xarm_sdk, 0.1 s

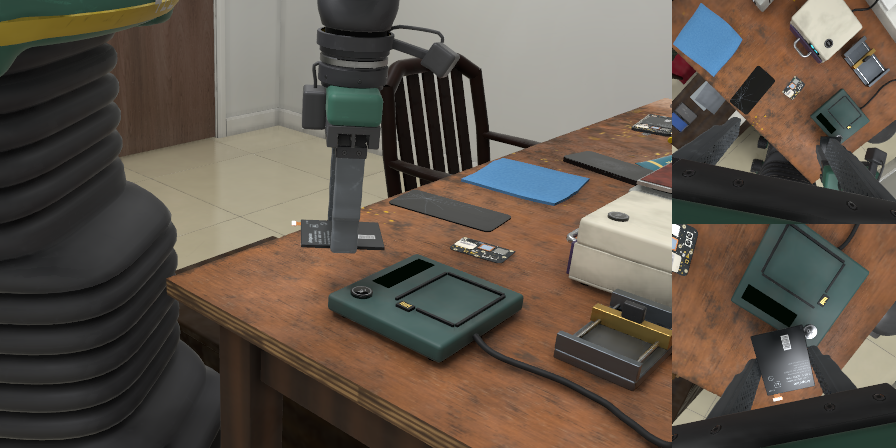R 408 -58 837, -2 0 -100, 19 -98 -1, 62. L 513 110 1084, 0 0 -100, 0 -100 0, 110. Camera 491 -746 1121, -12 92 -38, 99 15 5
right.set_servo_cartesian([407.6, -58.4, 837.2, -179.6, 0.9, 11.2])
right.set_gripper_position(483)
left.set_servo_cartesian([513.3, 110.3, 1083.7, -180.0, 0.1, 0.0])
left.set_gripper_position(850)

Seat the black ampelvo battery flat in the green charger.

right.set_servo_cartesian([453.7, -70.2, 836.7, -179.6, 0.4, 29.7])
right.set_gripper_position(456)
left.set_servo_cartesian([512.9, 110.2, 1083.7, -180.0, 0.1, 0.0])
